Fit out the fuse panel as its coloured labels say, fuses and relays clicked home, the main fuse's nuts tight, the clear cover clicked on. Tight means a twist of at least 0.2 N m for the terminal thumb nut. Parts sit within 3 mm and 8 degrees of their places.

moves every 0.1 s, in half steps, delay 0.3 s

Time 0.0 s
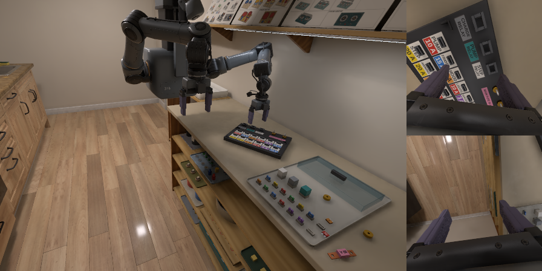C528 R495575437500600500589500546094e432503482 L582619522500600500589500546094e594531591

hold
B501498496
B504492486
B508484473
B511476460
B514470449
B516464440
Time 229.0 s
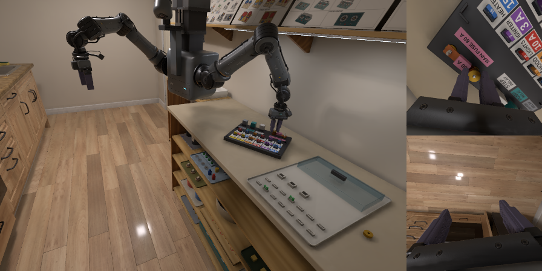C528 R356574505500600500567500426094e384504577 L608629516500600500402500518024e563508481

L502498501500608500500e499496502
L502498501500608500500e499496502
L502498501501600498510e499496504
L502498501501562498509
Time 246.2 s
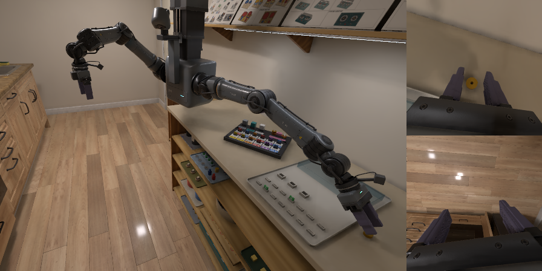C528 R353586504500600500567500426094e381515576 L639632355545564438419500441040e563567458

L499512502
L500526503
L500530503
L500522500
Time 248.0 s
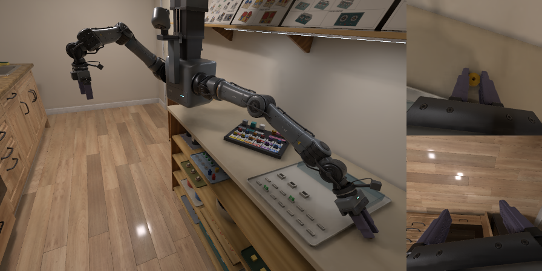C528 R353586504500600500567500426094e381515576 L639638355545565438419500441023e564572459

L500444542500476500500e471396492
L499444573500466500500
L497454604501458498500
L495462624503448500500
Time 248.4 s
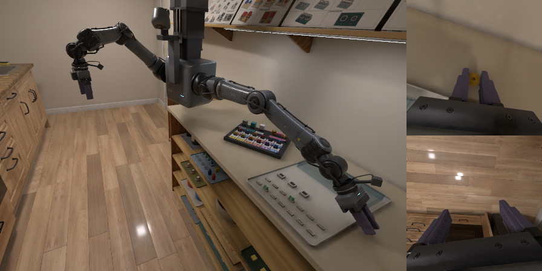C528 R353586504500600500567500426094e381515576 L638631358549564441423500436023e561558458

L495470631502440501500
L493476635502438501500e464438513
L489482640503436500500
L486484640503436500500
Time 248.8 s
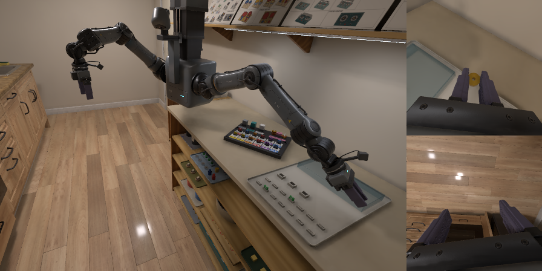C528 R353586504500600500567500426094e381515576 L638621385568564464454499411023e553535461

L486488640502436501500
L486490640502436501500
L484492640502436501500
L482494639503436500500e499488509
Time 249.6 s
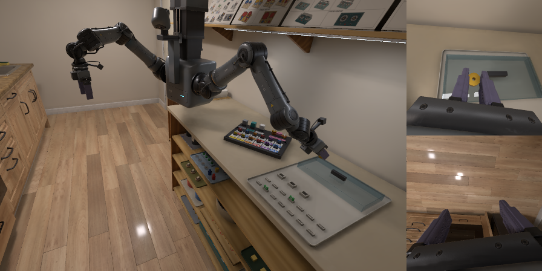C528 R353586504500600500567500426094e381515576 L632615442571564530539500408023e548522468

L474504636502438501500
L474506636502438501500
L475508632502438501500
L475510617500442503500
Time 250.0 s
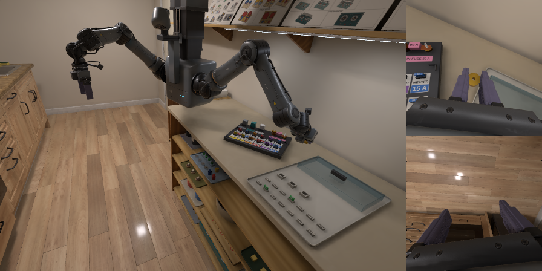C528 R353586504500600500567500426094e381515576 L628615473549564558577499436023e553520473

L478514600500450503500
L483518572502460501500
L488518548500468500500
L493518524500482500500
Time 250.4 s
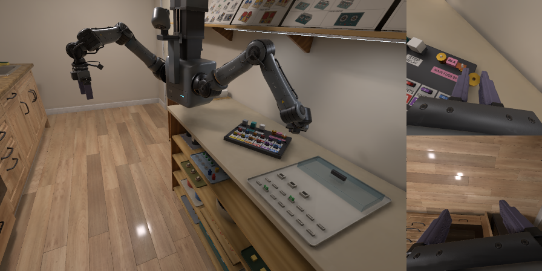C528 R353586504500600500567500426094e381515576 L623617500519565574597500475023e561521480

L497518508500494500500
L500512500
hold
hold
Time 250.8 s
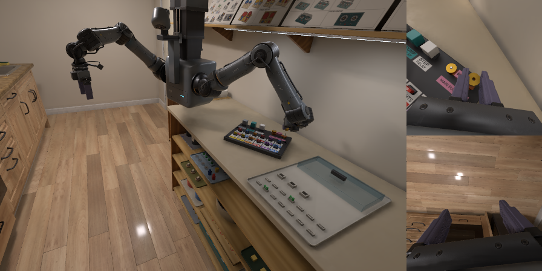C528 R353586504500600500567500426094e381515576 L620621509504564577600500494023e565524481

hold
hold
L498504499
L500508497
L501512498
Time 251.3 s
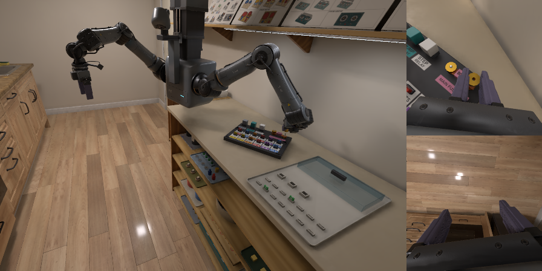C528 R353586504500600500567500426094e381515576 L621622509504564576600500495023e566525481

L501512498
L500512500
L500510500
L500510500
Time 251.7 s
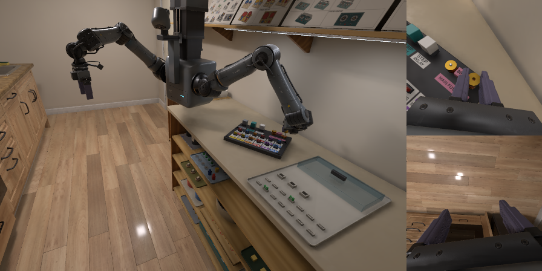C528 R353586504500600500567500426094e381515576 L621624509504564576600500495023e567526481

L500512500
L500512500
L500510500
L500508500
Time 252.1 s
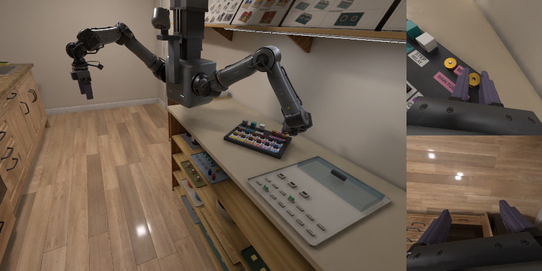C528 R353586504500600500567500426094e381515576 L620627509504564576600500495023e568527480

hold
hold
L500500500
hold
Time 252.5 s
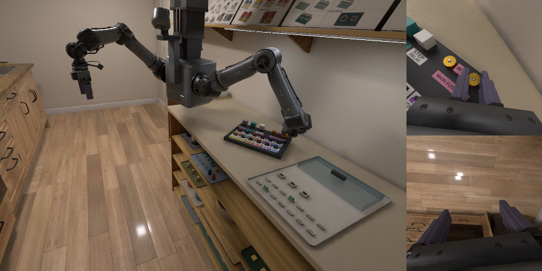C528 R353586504500600500567500426094e381515576 L621628509504564576600500495023e568528480

hold
hold
L500500500500500500513
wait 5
L500500500496500499500
L500500500483500500500
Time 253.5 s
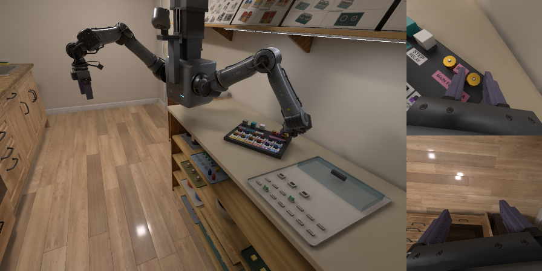C528 R353586504500600500567500426094e381515576 L621628509504564576600500495036e568528480

L500500500472500502500
L500500500467500501500
L500498500467500501500
L498498499466500503500
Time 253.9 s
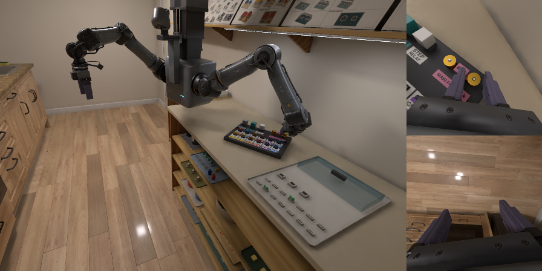C528 R353586504500600500567500426094e381515576 L621628509504573568600500495036e569523488

L501500498467500501500e489462563
L502502497469500502500e461460509
L500500497469500502500e446464469
L498500496467500501500e452472468
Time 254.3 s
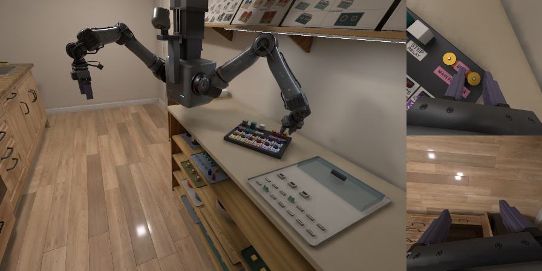C528 R353586504500600500567500426094e381515576 L621628508503588548600500495036e569514504

L500500497467500501500e470484484
L500502497466500503500e488492496
L500502497466500503500e498496506
L500504497466500503500e507498515
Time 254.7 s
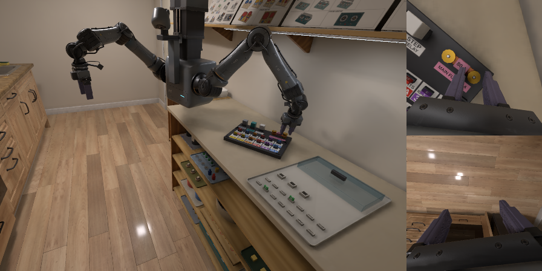C528 R353586504500600500567500426094e381515576 L621628508502597526600500495036e559508498

L500504497470500501500e512502518
L501502498483500500500
hold
hold
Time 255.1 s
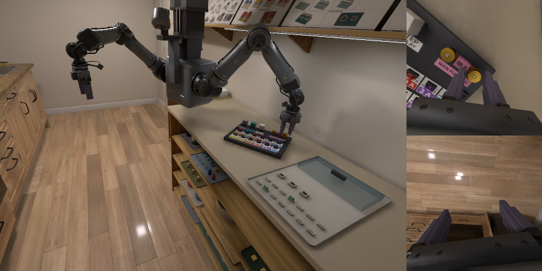C528 R353586504500600500567500426094e381515576 L620629507500600502600500495036e560507500

hold
hold
L500504500e503506490
L500508500e504510483
L500508500
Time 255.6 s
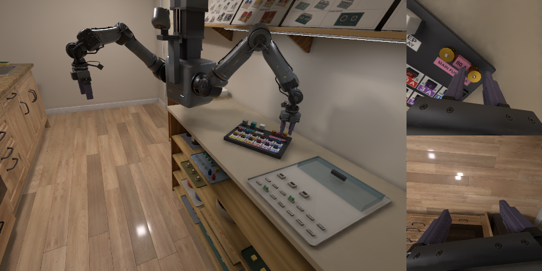C528 R353586504500600500567500426094e381515576 L620629507500600500600500495036e560507501

hold
hold
L498500499
L498496499500494500500e496504485
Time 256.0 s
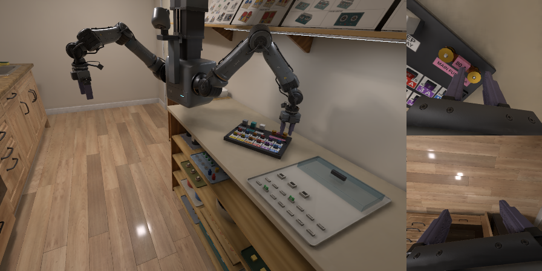C528 R353586504500600500567500426094e381515576 L621630507500600500600500495036e561509499

L500496500500462500500e496510468
L502498501500428500500e497514466
L500500500500412500500e500504490
L500500500500408500500
L500500500500408500500
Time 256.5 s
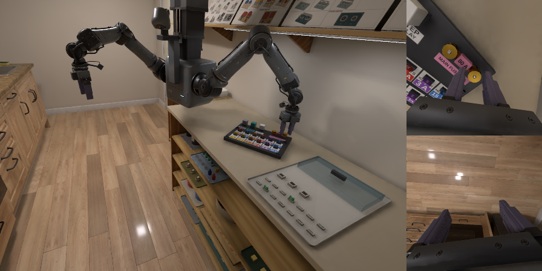C528 R353586504500600500567500426094e381515576 L620629507500600500597500523036e560510494

L500500500500414500500e501488530
L500500500500448500500
L500500500500482500500
L500500500
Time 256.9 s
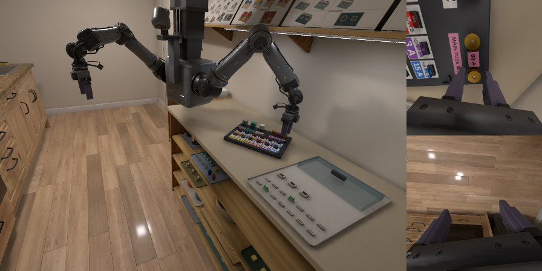C528 R353586504500600500567500426094e381515576 L620629507500600500561500579036e560508500

L500500500500500500464
hold
L500500500
hold
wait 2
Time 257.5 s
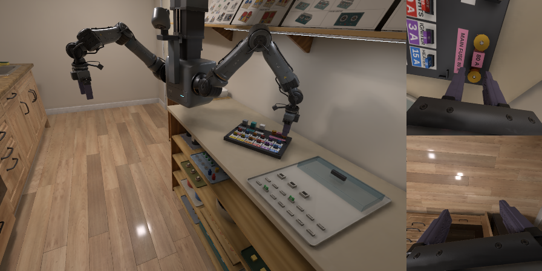C528 R353586504500600500567500426094e381515576 L620629507500600500554500584036e560508500

hold
hold
L500500500500546500500
L500500500500592500500
L500500500500608500500e497518456
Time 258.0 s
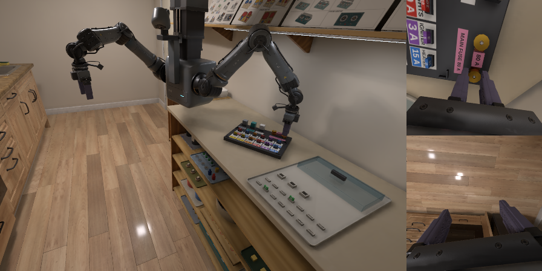C528 R353586504500600500567500426094e381515576 L620629507500600500554500584025e560508500

L500500500500608500500
L500500500500608500500
L500500500500608500500
L500500500500608500500
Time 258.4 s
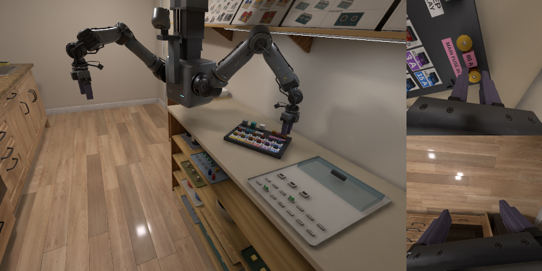C528 R353586504500600500567500426094e381515576 L620629507500600500594500534025e560511493

L498500499500608500500e499514477
L498500499501608498500e498504489
L498500499500608500500e500500497
L498500499500608500500e500500500
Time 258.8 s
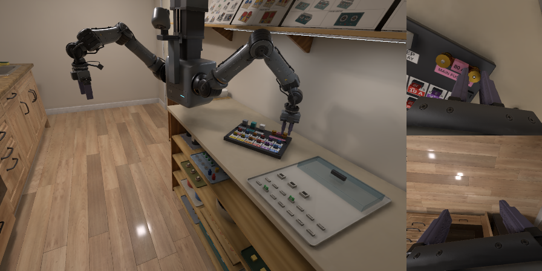C528 R353586504500600500567500426094e381515576 L621629507500600500589500454025e560515487

L498500499500606500500e499500502
L498498499500606500500e499498502
L498498499500608500500e499498502
L500498500500608500500e500500500
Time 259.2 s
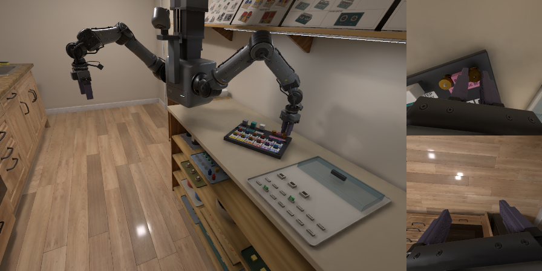C528 R353586504500600500567500426094e381515576 L621629507500600500526500404025e560515486

L500498500502608501500e499500502
L500498500502608501500e499498502
L498498499500608500500e500498500
L500498500500608500500e500498500
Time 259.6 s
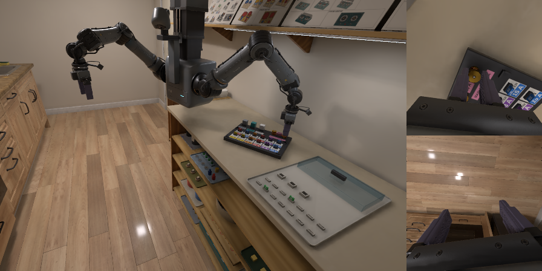C528 R353586504500600500567500426094e381516576 L621629507500600500448500415025e560515486

L500498500500608500500e499500502
L500498500500608500500e499500502
L500498500500608500500e500500500
L500498500500608500500e500498500
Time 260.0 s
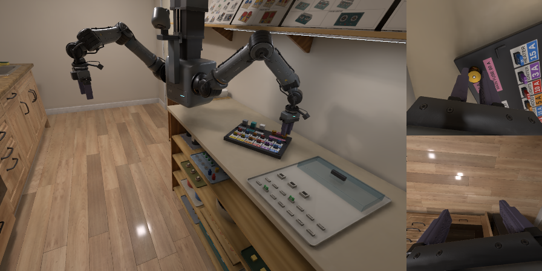C528 R353586504500600500567500426094e381515576 L621629507500600500402500480025e560515486

R500500500 L500498500500608500500e499498502
L500498500500608500500e499498502
L500498500500608500500e500500500
L500498500500608500500e500498500
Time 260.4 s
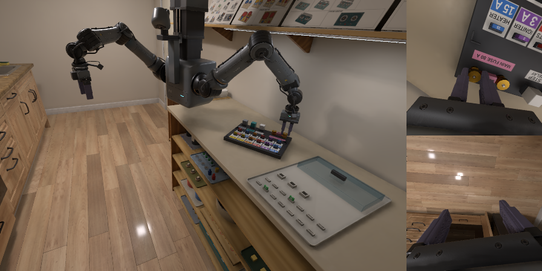C528 R353586504500600500567500426094e381515576 L620629507500600500419500559025e560515486

L500498500500600500510e497498500
L500498500500562500509
L500498500500522500500
hold
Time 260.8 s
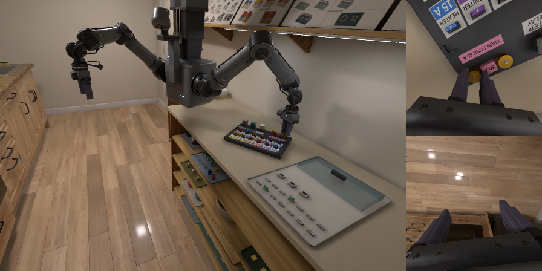C528 R353586504500600500567500426094e381515576 L620629507500600500487500599025e560515486

hold
hold
L500500500500492500500
L500500500500456500500
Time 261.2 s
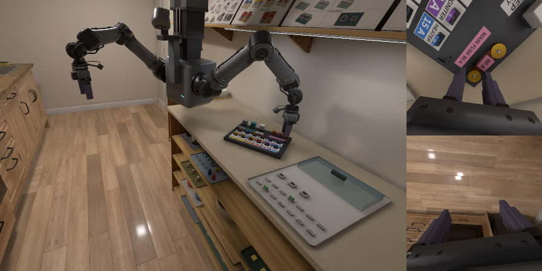C528 R353586504500600500567500426094e381515576 L620629507500600500505500600034e560515486

L498500499500416500500e501480530
L500500500500398500500
L500500500500394500500e500488524
L500500500500394500500e499494512
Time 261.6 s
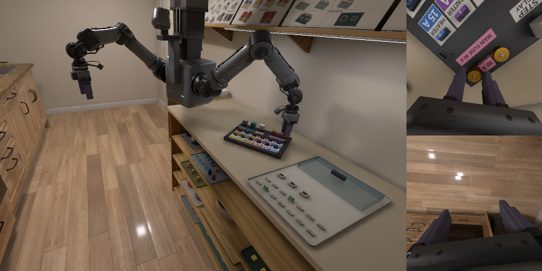C528 R353586504500600500567500426094e381515576 L620629507500600500473500596034e560513489

L500500500500394500500e500500500
L500500500500394500500e500500500
L500500500500396500500e500500500
L500500500500396500500e501500498
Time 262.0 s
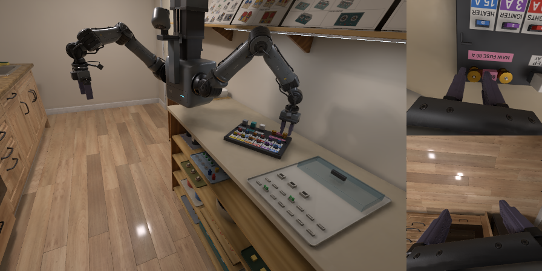C528 R353586504500600500567500426094e381515576 L620629507500600500412500547034e560511492

L500500500500394500500e500498503
L500500500500394500500e498502499
L500500500500394500500e500500500
L502498501500394500500e500500500
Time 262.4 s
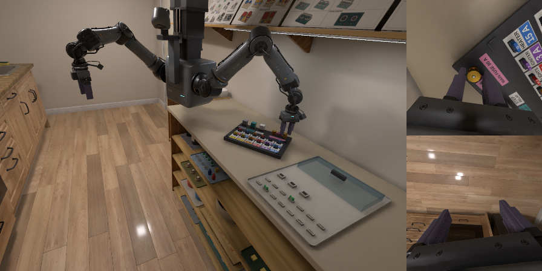C528 R353586504500600500567500426094e381515576 L620629507500600500405500469034e560511493

L500498500500396500500e500500497
L500500500500394500500e499498502
L500500500500394500500e500500500
L500500500500394500500e499500502
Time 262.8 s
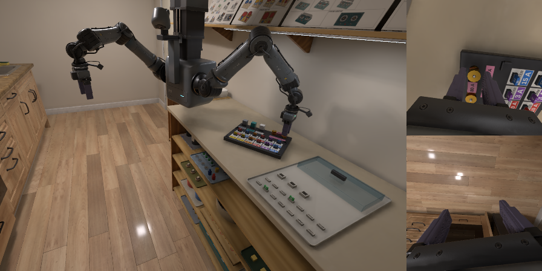C528 R353586504500600500567500426094e381515576 L620629507500600500456500410034e560511492

L500500500500394500500e500500500
L500500500500396500500e500500497
L500500500500396500500e500498503
L500500500500394500500e500500500
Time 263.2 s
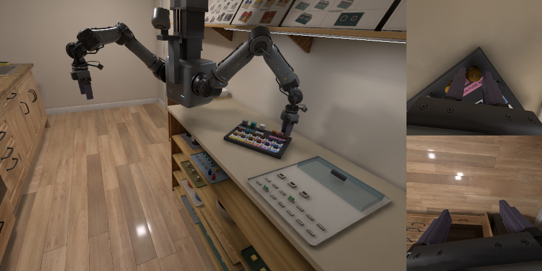C528 R353586504500600500567500426094e381515576 L620629507500600500535500406034e560511493

L500500500500394500500e499500502
L500500500500394500500e500500500
L500500500500394500500e501500498
L500500500500394500500e500498503
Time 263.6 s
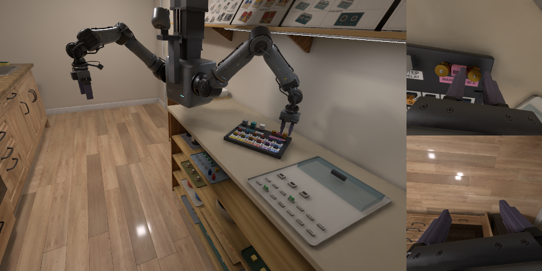C528 R353586504500600500567500426094e381516576 L620629507500600500592500460034e560511493

L500500500500402500500e500502497
L500500500500440500500
L500500500500480500500
L500500500e501504496
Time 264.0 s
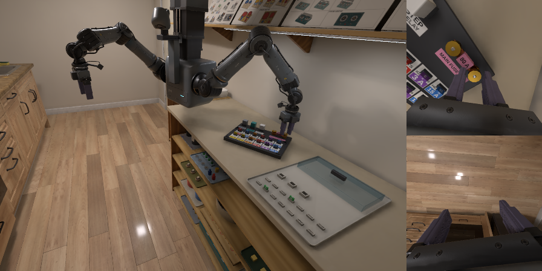C528 R353586504500600500567500426094e381515576 L620629507500600500593500537034e560511493

L500500500500500500467
hold
L500500500
hold
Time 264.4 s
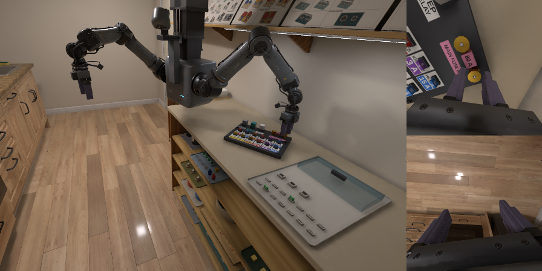C528 R353586504500600500567500426094e381516576 L620629507500600500589500545034e560511492

hold
hold
hold
hold
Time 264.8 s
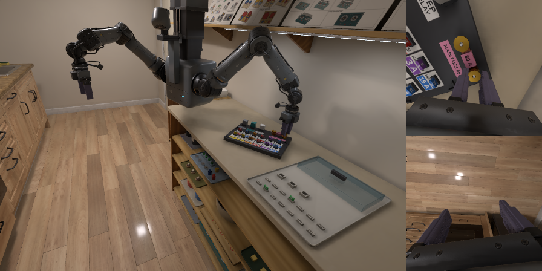C528 R353586504500600500567500426094e381515576 L620629507500600500589500545023e560511492

L500500500500544500500
L500500500500590500500
L500500500500604500500
L498500499502604501500
L498500499502606501500e499508487
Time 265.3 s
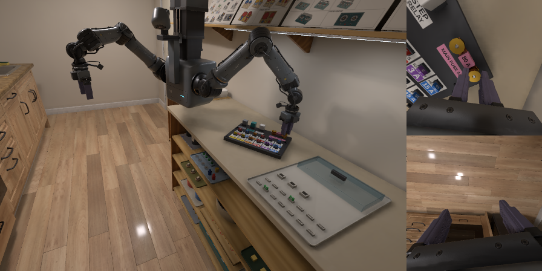C528 R353586504500600500567500426094e381515576 L621629507500600500599500513023e560513489

L498500499500606500500e500500500
L498500499500606500500e500498503
L498500499500606500500e502498501
L498500499499606502500e502500501
